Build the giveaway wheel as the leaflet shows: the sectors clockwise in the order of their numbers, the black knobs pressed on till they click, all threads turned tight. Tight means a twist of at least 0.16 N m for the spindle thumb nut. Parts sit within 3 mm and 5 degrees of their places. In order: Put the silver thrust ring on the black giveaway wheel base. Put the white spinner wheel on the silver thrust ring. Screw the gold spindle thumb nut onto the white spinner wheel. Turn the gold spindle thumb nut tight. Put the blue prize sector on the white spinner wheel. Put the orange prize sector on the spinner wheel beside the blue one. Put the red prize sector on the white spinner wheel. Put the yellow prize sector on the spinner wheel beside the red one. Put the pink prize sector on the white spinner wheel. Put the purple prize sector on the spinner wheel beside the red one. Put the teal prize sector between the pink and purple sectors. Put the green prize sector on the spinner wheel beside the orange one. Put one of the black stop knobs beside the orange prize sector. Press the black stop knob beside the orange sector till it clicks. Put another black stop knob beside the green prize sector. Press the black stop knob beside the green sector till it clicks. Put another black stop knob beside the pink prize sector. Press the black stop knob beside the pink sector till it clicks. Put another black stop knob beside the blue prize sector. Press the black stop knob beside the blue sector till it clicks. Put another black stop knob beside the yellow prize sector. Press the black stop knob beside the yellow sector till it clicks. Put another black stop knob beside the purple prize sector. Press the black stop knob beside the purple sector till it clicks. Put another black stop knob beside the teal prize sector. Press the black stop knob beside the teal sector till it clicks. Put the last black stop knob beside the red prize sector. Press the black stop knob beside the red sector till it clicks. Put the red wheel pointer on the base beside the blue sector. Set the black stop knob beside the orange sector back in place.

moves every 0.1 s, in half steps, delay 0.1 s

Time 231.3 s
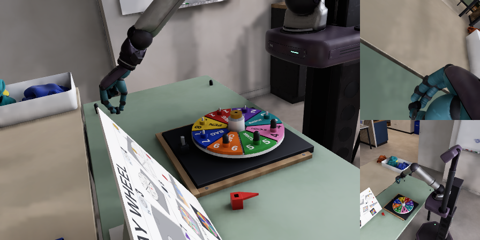C527 R442589466499600500403499474007t515536624i524559625m506557626r490541557l479541551e533475468

R619478419501476498500r499501499
R619480419501476498500r500502499e557444504
R619480419501476498500e560450494
R617482417500476500500e565458483
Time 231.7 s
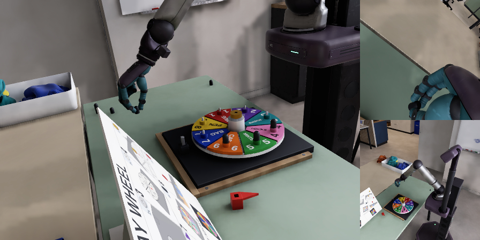C527 R461585452499600500408500461007t516536624i524559625m507557626r490543556l478542551e543465469

R619482419498478499500e569462476
R619484419498478499500e571468468
R619486419501478498500e574472467
R619490419501476498500e575478463
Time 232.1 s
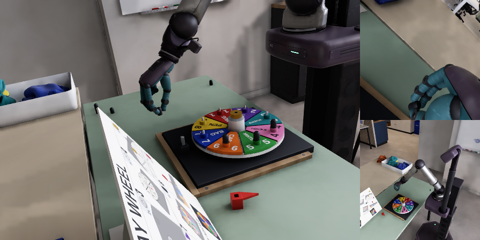C527 R480582439499600500413499450007t516536624i524559625m507557626r490543556l478542551e555459464

R619496417501476498500e574486459
R608508427500478500500e568498451
R590524438500482500500
R563530460500488500500
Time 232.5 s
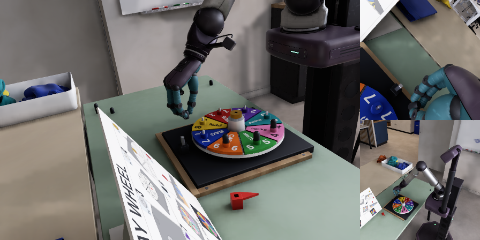C527 R498582426500600500420500439007t516536624i524559625m507557626r490543556l478542551e567458457

R536522477
hold
hold
R501498502
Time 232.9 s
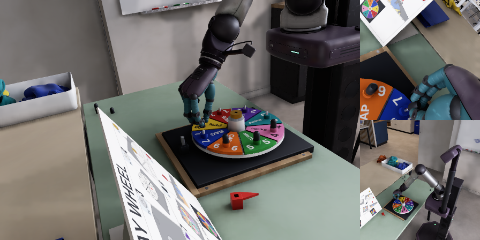C527 R504586421500600500423500436007t516536624i524559625m507557626r490543556l478542551e570460452

hold
hold
R501500502t499512496
R501504504
R501512504
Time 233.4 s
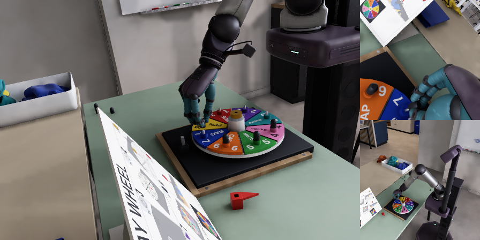C527 R504586422500600500423500436007t515536624i524559625m507557626r490543556l478542551e570460452

R501520504
R501524502
R501524502
hold
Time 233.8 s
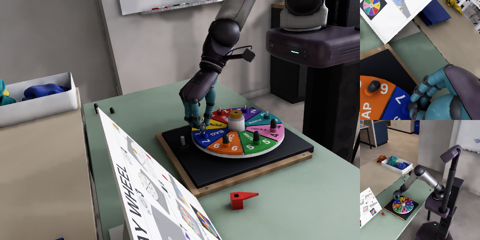C527 R504589422500600500423500436007t515536624i524559625m507557626r490543556l478542551e569463448

R501508502
hold
hold
Rt500509497i499495498m499494497
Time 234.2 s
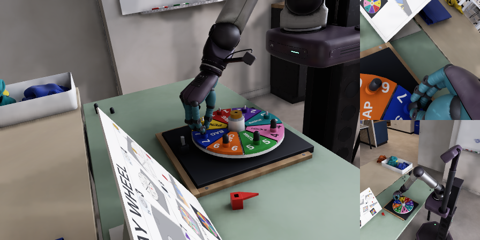C527 R504590422500600500423500436007t515536624i524559625m507557626r490543556l478542551e569464447

Rt500503499i500498499m500498499
Rt500499500i500501500m500501500
Rt500497500i500504500m500504500
Rt500496500i500506500m500505500
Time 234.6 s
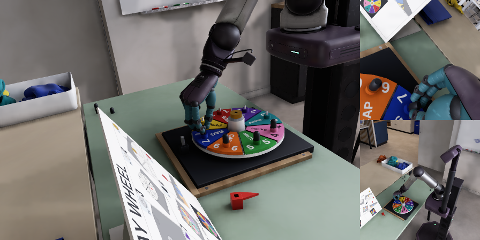C527 R504590422500600500423500436010t515534624i524560625m506559625r490543556l478542551e569464447

Rt500491500i500510500m500511500r500498504l500500503
Rt500493500i500505501m500508500r500499503l500499503
Rt500496500m500504500r500498506l501498506
Rr500499504l500499503
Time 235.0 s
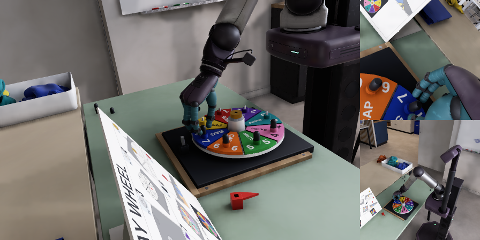C527 R504591422500600500423500436026t515526624i524568626m507568625r490541560l478540555e569464447

Rr500500504l500500503
R501494502r500500502l500500502
R501476502r500500502
R498460501r500500502
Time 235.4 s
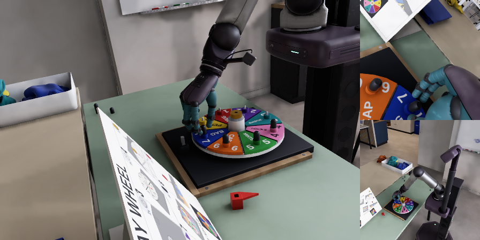C527 R504590422500600500423500436026t515526624i524567626m507568625r490541564l478540558e570463448

R480462490r500500502l501500501
R462476479r500499501
R463494477r500499501
R477502485l500499501
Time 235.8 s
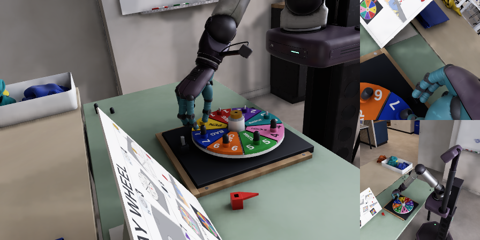C527 R500585419500600500423500436026t515526624i524567626m507568625r490540566l479540559e566461453

R493508496
R499512502
R503516505
R502520507
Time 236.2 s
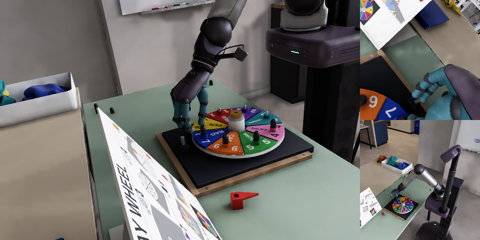C527 R499587418500600500423500436026t515527624i524567626m507568625r490540566l479539560e565462452

R503518505
R503518505
Rt500498501
hold
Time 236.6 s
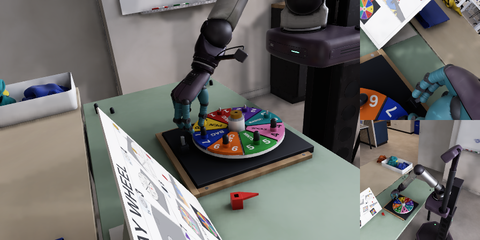C527 R499587418500600500423500436024t515528624i524567626m507568625r490540566l479539560e565463451

Rt500497501
hold
R501510502t500496501e500508494
R499498502e498498506
R496480505
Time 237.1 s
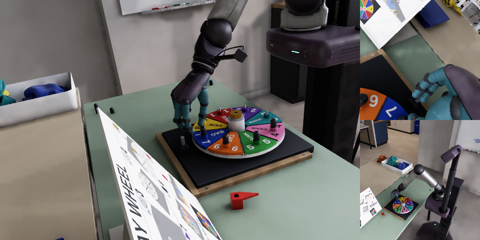C527 R499587418500600500423500436025t515527624i524567626m507568625r490540566l479539560e564462453

R488454511498502499500
R470442533498508501500t499497501
R438452564498516501500t499500500
R414474590499522502500t500502500e445488570
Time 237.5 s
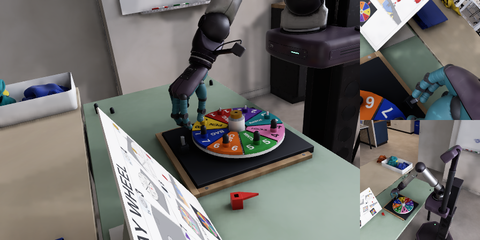C527 R496581421500600500421500438029t515524625i524567626m507568625r490540566l479539560e562457462

R398494602500526500500e431502566
R394502609500526500500e429512561
R394508611500526500500e432518556
R394510611500526500500e438524543
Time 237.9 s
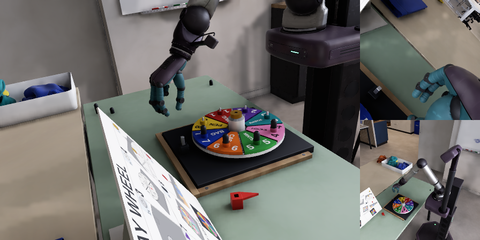C527 R480580436500600500414500450026t515526625i524567626m507568625r490540566l479539560e550458472

R394510609500526500500e443530523
R392510609499526502500e449536504
R394510609499526502500e450542492
R394510609499526502500e449550488
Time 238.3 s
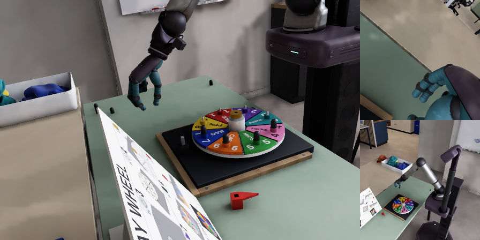C527 R462582454500600500407500462026t515526625i524567626m507568625r490540566l479539560e542463474

R394512609500526500500e447556489
R394512609500526500500e444562490
R395512607500528500500
R394512609501528502500
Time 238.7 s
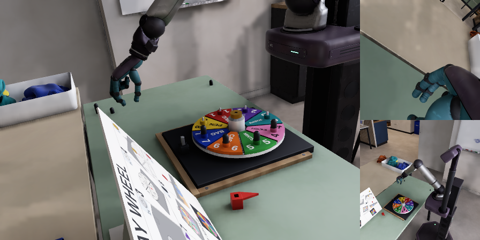C527 R445584471501600499403500476026t515526625i524567626m507568625r490540566l479539560e533473473

R394512609501526502500
R395514607501526502500
R397516608500526500500
R397524606500526500500e435612523
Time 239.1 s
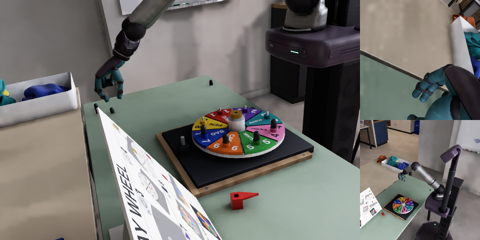C527 R427586488500600500400500491026t515526625i524567626m507568625r490540566l479539560e523486474

R397532606499526502500e436622536
R409544595499524502500
R427556575499518502500
R452554551499512502500
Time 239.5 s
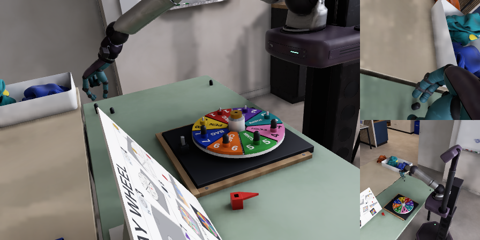C527 R411592504501600500400501505026t515526625i524567626m507568625r490540566l479539560e513506480

R476536526
hold
hold
hold
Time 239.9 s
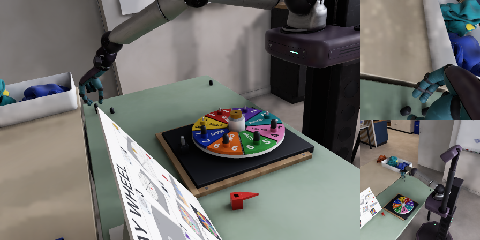C527 R406598509500600499400500509026t515526625i524567626m507568625r490540566l479539560e511512484

hold
R502518501
R502536501t500506500i500494500m500495500
R504548501
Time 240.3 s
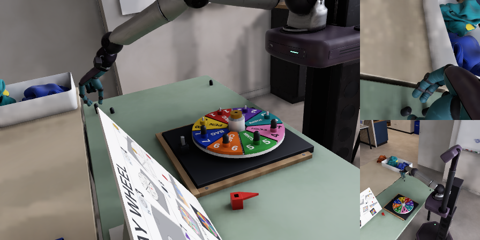C527 R406600509500600500400500509024t515527625i524566626m507566625r490540566l479539560e511513484

R504544501t500506500i500493500m500495500
Rt500506500i500493500m500495500
R502514501t500506500i500493500m500495500
Rt500506500i499493500m500495500
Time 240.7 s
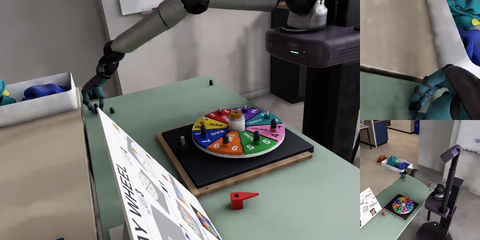C527 R406606509500600499400500509009t515534625i524557626m507560626r490540566l479539560e510516485

R502500501t500503499i499497499m500499500
Rt501508497i499496498m500498498r500500499l500500499
Rt501513495i499495497m499496497r500500497l501500497
Rt501515495i498493497m499494497
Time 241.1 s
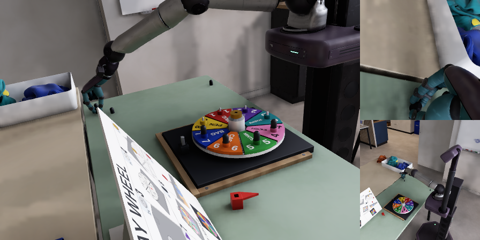C527 R406606509500600499400500509007t515536625i524556626m506559625r490540565l479539559e510517485

Rr500500497l501501497
Rt502513496r500500497l501500497
Rr500500497l500500498
R502482501r500500497l500500498
R502452501
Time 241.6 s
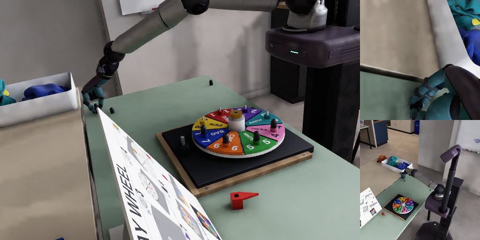C527 R406606509500600499400500509006t515536624i524556626m506559625r490540561l479539555e510516485

R515422492502498501500r500501497l500501498
R541408474502492501500e528412460
R572418452501486498500e543388452
R596436432501482498500r499501499l500501499
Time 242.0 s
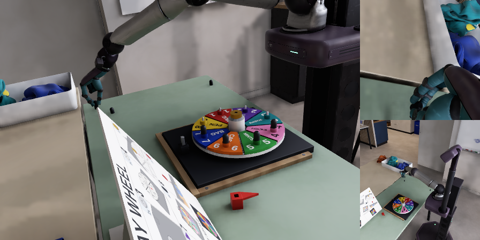C527 R409595507499600500400499507006t515536624i524556626m506559625r490540558l479540553e514504480

R612456422501478498500
R620468415500476500500
R622476414501474498500r500501499l500501499
R622480414501474498500e563400503
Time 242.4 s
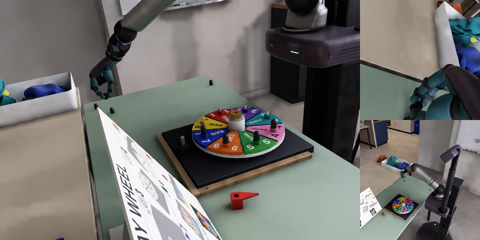C527 R426587495499600500400499496006t515536624i524556626m506559625r490541557l478541552e524483477

R622484414501474498500e564410510
R622484414499476498500r500501499e561418519
R623484417498476499500e561424528
R623484417498476499500e558432529
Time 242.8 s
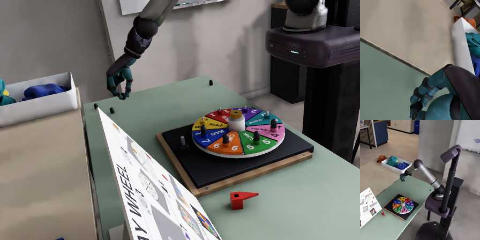C527 R446585481500600500402500482006t515536624i524556626m506559625r490542556l478542551e534468480

R623486418500474500500e560440517
R623486417501474498500
R623488417501474498500
R623488417501476498500
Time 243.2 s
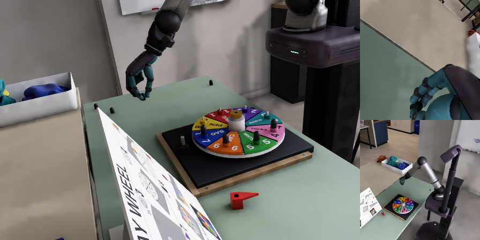C527 R465582468499600500405499468006t515536624i524556626m506559625r490543556l478542551e545459480

R623488417500476500500
R622490416500476500500
R622496416500474500500
R621504418501474498500
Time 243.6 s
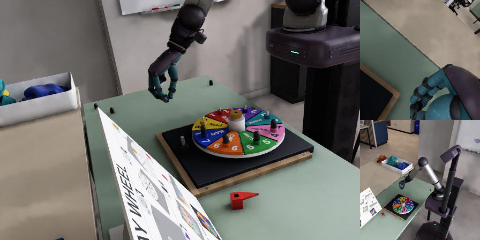C527 R485580454499600500410499456006t515536624i524556626m506559625r490543556l478542551e558455471

R611516425501478498500
R592532441500482500500e540514439
R563536460500488500500e522520444
R535528479e508518463
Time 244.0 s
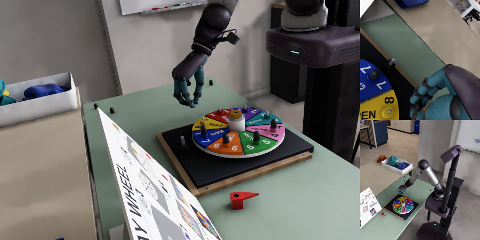C527 R502583442500600500416500445006t515536624i524556626m506559625r490543556l478542551e566455461

Re503510482
hold
hold
hold
